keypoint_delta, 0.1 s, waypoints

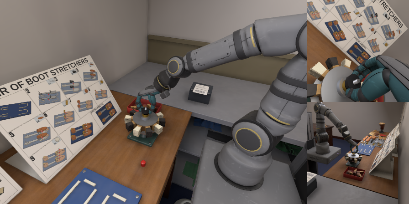R -8 357 515, 0 100 -2, -88 1 47, 25, tips 13 21 104, 21 60 105, 5 58 105. Base. Camera 486, 3 53 85, 100 -6 0

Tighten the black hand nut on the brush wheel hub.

R500500500476500497519499503t502512497i498494499m500494498 B501500500
